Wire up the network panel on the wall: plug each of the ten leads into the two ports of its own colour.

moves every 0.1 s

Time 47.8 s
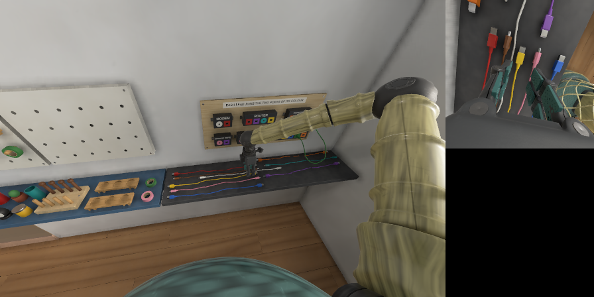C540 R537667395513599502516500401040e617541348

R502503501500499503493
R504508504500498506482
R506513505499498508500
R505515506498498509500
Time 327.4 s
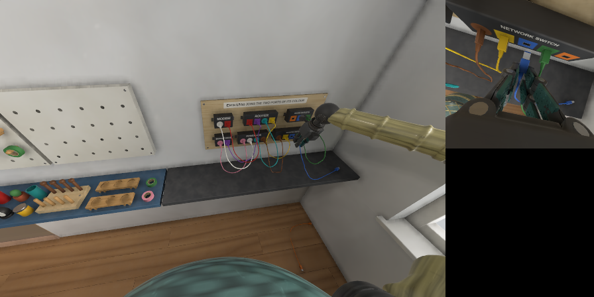C540 R602628413495593536599500515014e671563292

hold
hold
hold
hold
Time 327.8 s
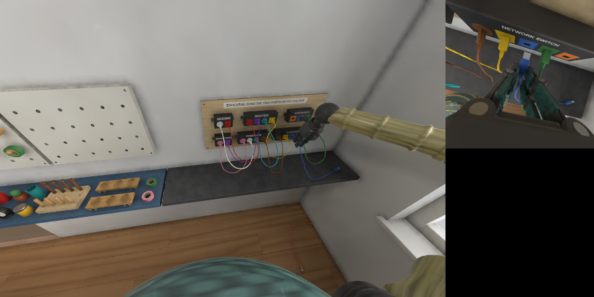C540 R602627413495593536599500515014e672563292

hold
R497502505499500500500
R495505509
R496506511499500499500
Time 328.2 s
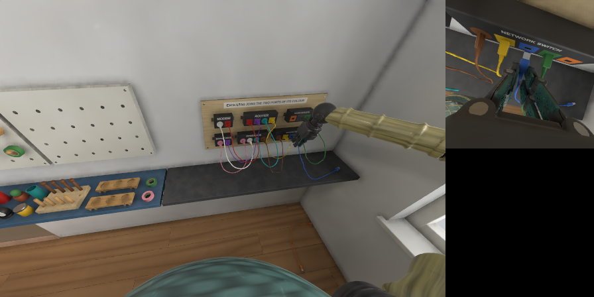C540 R601629415495594534599500515014e670562295

R497504509
R498500506
R499498504
R499494504
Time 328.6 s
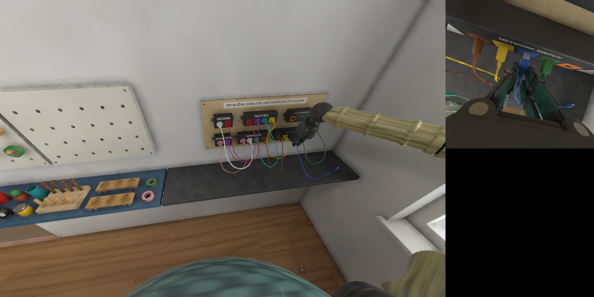C540 R601630417495594534599500515014e669560298

R499491502501500500500
R499492502
R499494502
hold
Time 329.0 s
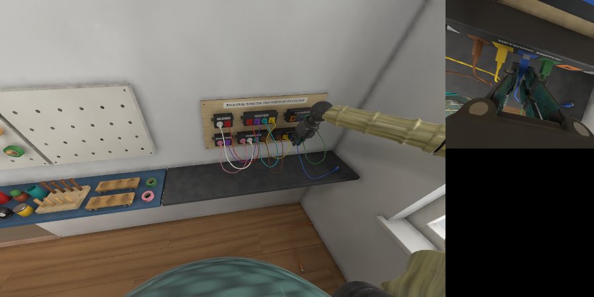C540 R600629417495594532599500516014e668560299

hold
hold
hold
R498494505
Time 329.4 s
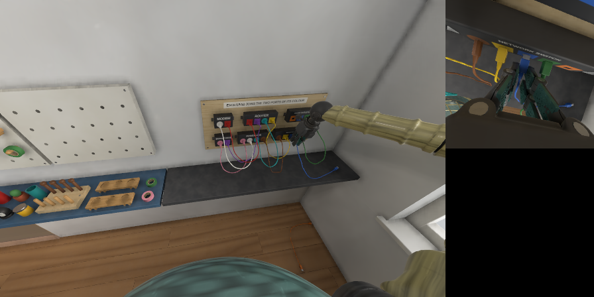C540 R600629418495594533599500516014e668560299

R498493508
R497493512
R498494514e498500504
R498498510e499503503
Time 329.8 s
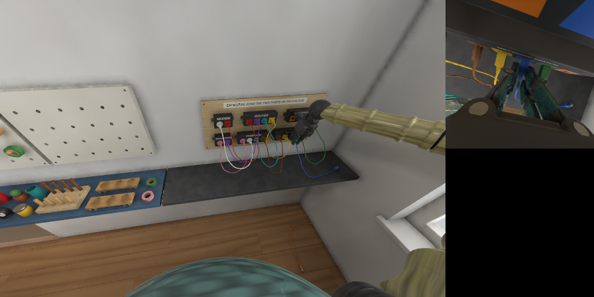C540 R600629420495595532599500516014e667559301

R499501508
hold
hold
hold
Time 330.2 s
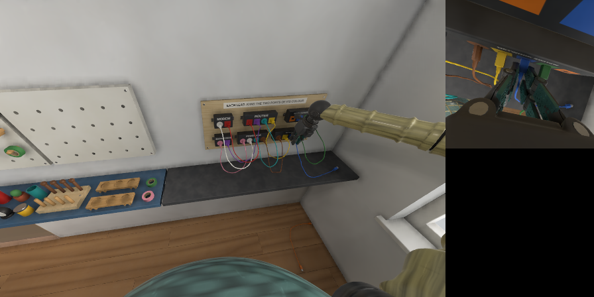C540 R600629420495594533599500515014e667560301

hold
R499500503
R500499499
R500499498
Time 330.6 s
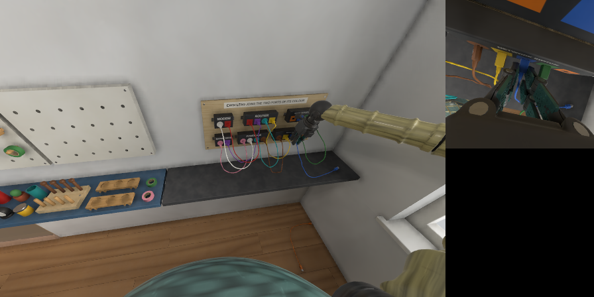C540 R600629419495594533599500515014e668560300

hold
R499499498
hold
R500499499
R499499502
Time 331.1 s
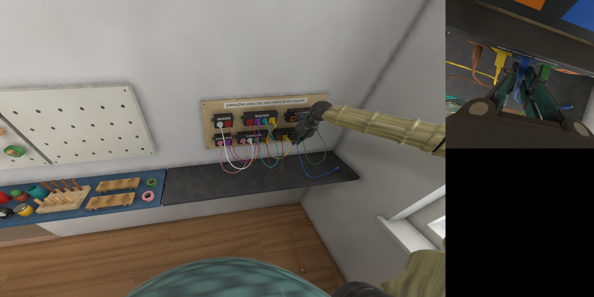C540 R600629419495594534599500516014e668560299

R499499505
R499499503
R499499500501500500516
R500499499
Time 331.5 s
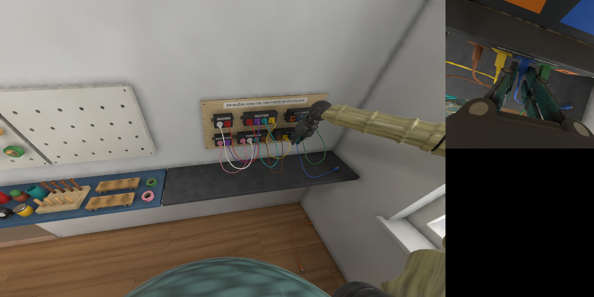C540 R600629420495594534599500516028e668560300

R500500499
hold
hold
hold
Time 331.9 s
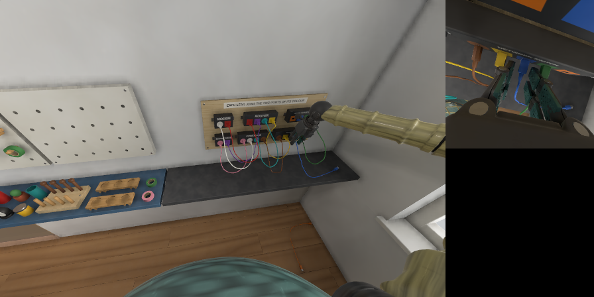C540 R600629420495594534599500516030e668560299

R501495490
R502491481
R502488475
R499487473
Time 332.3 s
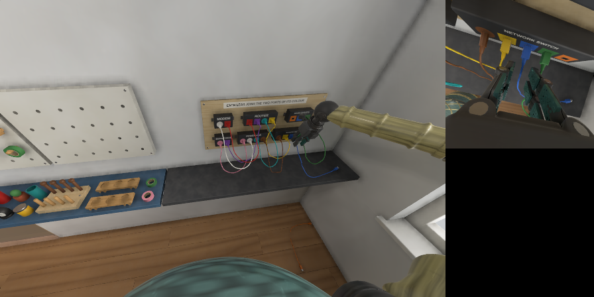C540 R601625412495594535599500516030e671562294

R484487476496502499500
R469487482493502499500
R458492499491500499500e482479533
R457496513490499499500e473477546
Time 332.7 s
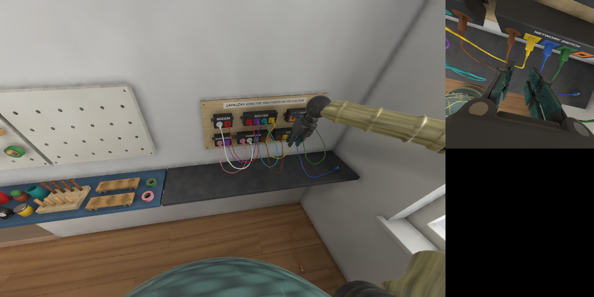C540 R588621407496597526599500514030e668558298

R467500519491499499500
R481501518494499499500
R493501510
hold
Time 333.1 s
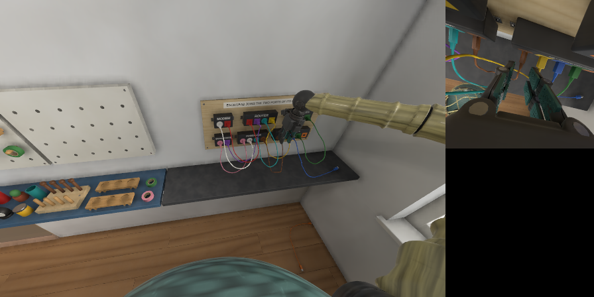C540 R581622413497598518599500515030e659551311

R499499500500500500500
hold
hold
hold
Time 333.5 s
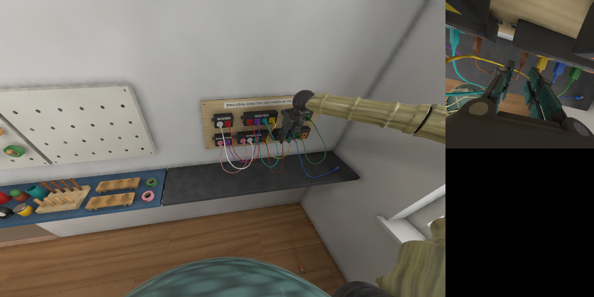C540 R581621413497598518599500515030e659551311

R500500499
hold
R499501500
R499508504
R499515508
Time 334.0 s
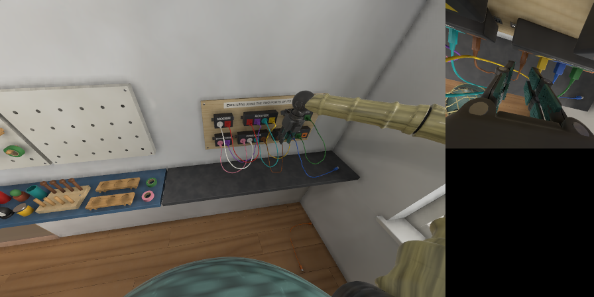C540 R581623414497598518599500515030e659551312

R499517508
R499514504
R499506501
hold
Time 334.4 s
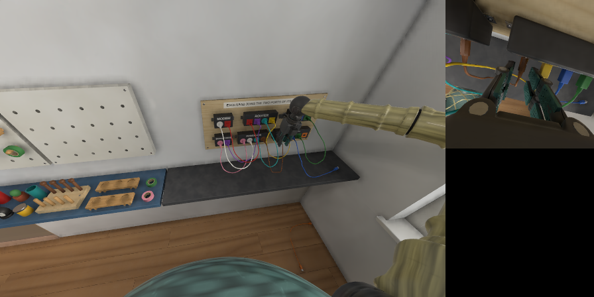C540 R581629416497598518599500515030e658552314

hold
R499500499500500500470
hold
hold
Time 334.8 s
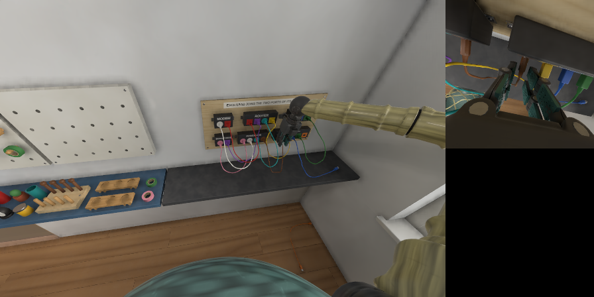C540 R581629416497598518599500515014e658552314

hold
hold
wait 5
R499498503
R499497506
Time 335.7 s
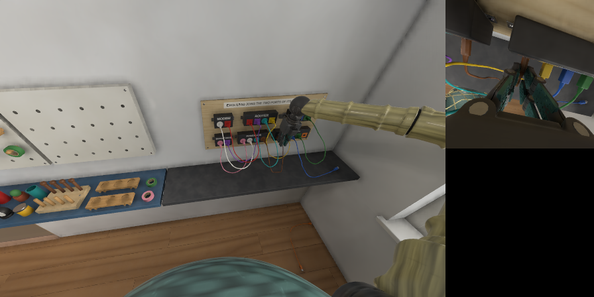C540 R581629416497598517599500516012e657552314

R498496509
R498496511
R499499511
R500500510
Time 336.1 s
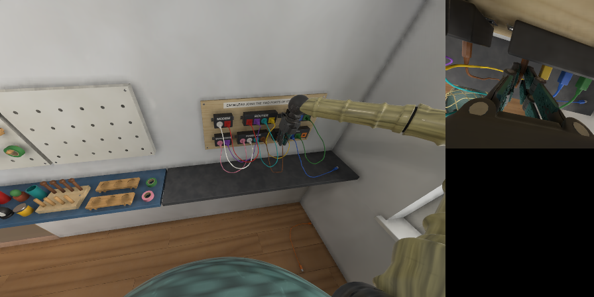C540 R580628417498599516599500516012e656551316

hold
hold
hold
R500499503e503504497
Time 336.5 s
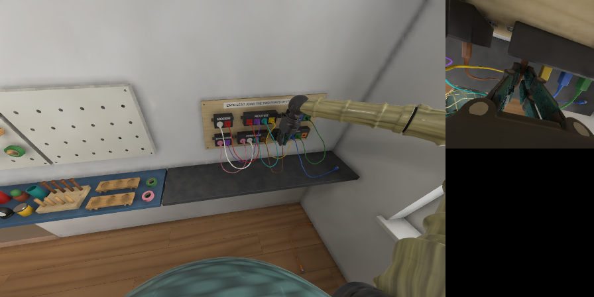C540 R580628417497599516599500516012e656551316

R500499498
R500499497
hold
R500499498
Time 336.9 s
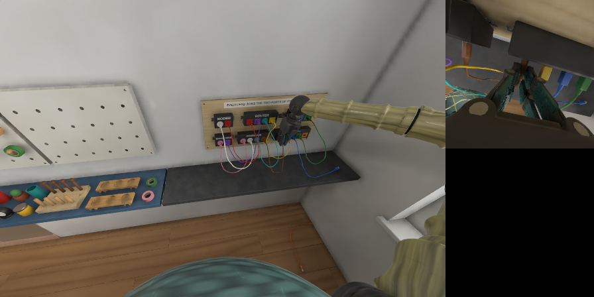C540 R581628416497598518599500515012e657552314

hold
R500499499
R499499503
R499499507
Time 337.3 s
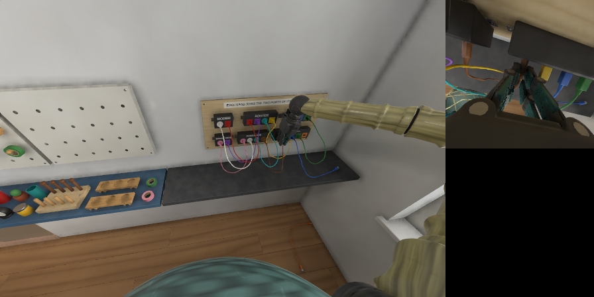C540 R580628417497598517599500516012e657552315

R499499504
R500500500501500500518
R500500499
hold
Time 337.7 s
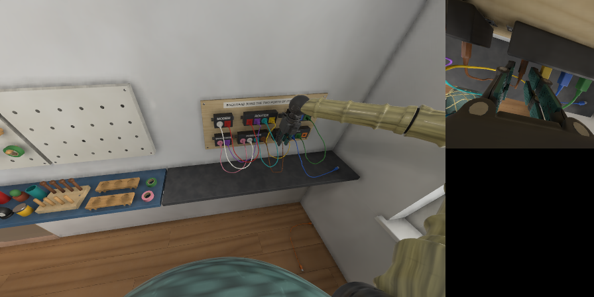C540 R580628417497598517599500516030e657552315

R499499499
hold
hold
R501492493
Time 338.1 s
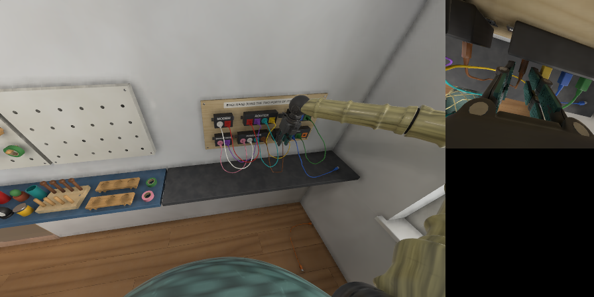C540 R580628417497598518599500516030e657552315

R501485487
R501482482501501503500
R500485481501503506500
R500490482501504511500
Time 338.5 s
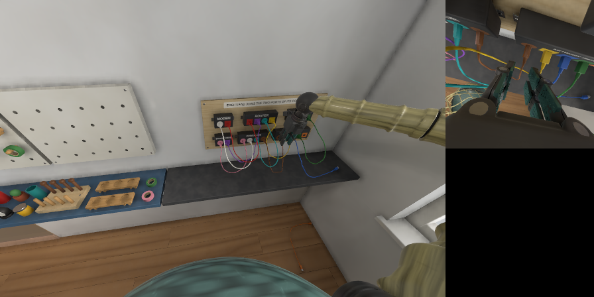C540 R581622410493598519599504514030e662552308

R499495483501505515500
R498498485501505518500
R495500488502504518500
R486503496503502518500
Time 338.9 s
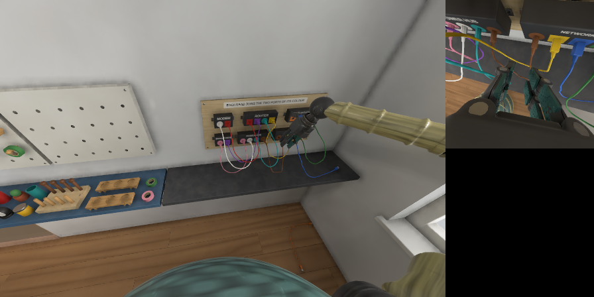C540 R579621403468592523595531507030e670560296

R477504503503501518500
R469504509504499517500e500510503
R466504512504498516500e498508508
R470505511503497513500
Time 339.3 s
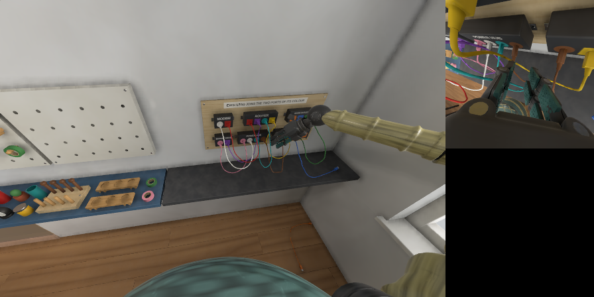C540 R567623407447581527585552510030e670565296

R477503509502498509500
R487501505502499505500
hold
hold
